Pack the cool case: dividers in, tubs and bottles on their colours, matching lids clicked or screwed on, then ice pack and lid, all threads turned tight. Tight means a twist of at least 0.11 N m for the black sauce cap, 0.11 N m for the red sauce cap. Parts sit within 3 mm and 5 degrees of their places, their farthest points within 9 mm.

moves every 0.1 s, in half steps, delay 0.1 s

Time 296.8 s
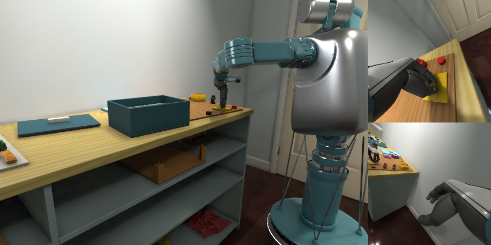C516 R679509664477595477407485533048t515515624i521578626m504578625e731439609 L550561552500600501479501402011t515467625i524442626m507440626e545498458

L500490500t501494498i499507498m500505498
L500470502t501490497i498510497m499508497
L494444513t502487496
L486428530t501489496i499506498m500505498
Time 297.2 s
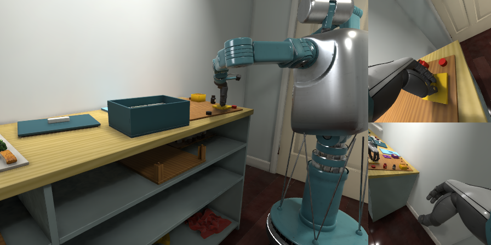C516 R679509664477595477407485533048t515515624i521578626m504578625e731439609 L550557552500600501479501402008t515466625i524444626m506441625e545498458

L474430556i499505498
L463442578500498500500t501489497e467524574
L457458591e465522592
L454468596500498500500t502487496i499506498
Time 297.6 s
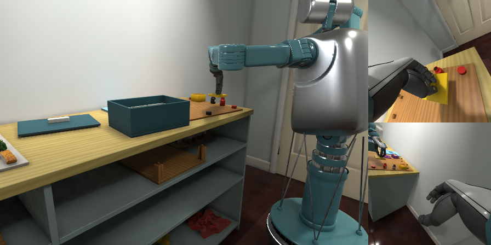C516 R679509664477595477407485533048t515515624i521578626m504578625e731438609 L544544565501600502479502402008t515466625i524444626m507441625e541501467

L452478598500498500500t502486496m499506498
L452482600t502485495i498507497m499506497
L453484602502496502500m499507497
L454486600
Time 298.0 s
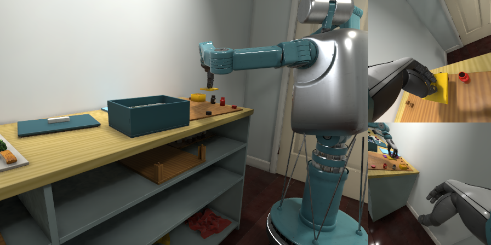C516 R679509664477595477407485533048t515515624i521578626m504578625e731439608 L535539585501600501480501402008t515465625i524444625m506441625e536505489

L455492594
L458498585500498502500e515488597
L466506572
L472512555
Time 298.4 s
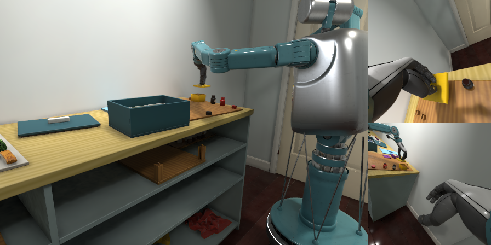C516 R679509664477595477407485533048t515515624i521578626m504578625e731438609 L527537602501600501482501402008t515465624i524444625m506441625e538504511

L481522533
L491520518
L497514505500498502500t501488496i499507498m500506497
Lt501490497i499506498m500505498
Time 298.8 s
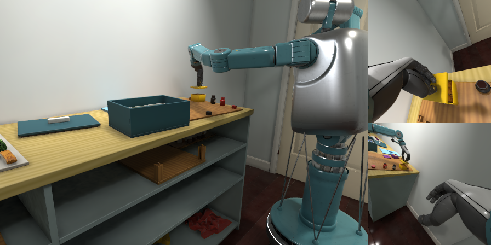C516 R679509664477595477407485533048t515515624i521578626m504578625e731438609 L523541611501600502482502402008t515465624i524444625m506441625e541504521

hold
hold
L500522500498496500500
L500542502496494503500
